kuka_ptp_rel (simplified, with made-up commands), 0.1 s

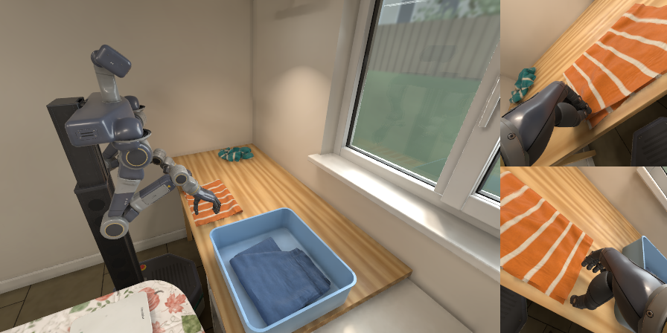R joints -5 -21 7 137 4 -85 -2, 305 -200 872, -11 0 -99, 99 4 -11, 66, tips 15 6 124, 21 87 125, 4 87 125, -13 88 122, -27 90 109. L joints -14 -37 -18 131 -27 -62 27, 270 107 827, 1 0 -100, -100 7 -1, 0, tips 14 -48 123, 23 -49 125, 4 -48 125, -12 -47 122, -27 -49 110. Torso joints 592. Base. Camera 139 -1055 1542, 37 81 -46, 91 -41 0

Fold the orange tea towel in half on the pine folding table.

R: GRIP(66.1)
L: PTP_REL {A1 -0.17, A2 -1.18, A3 -0.11, A4 0.37, A5 -0.90, A6 1.30, A7 0.65}
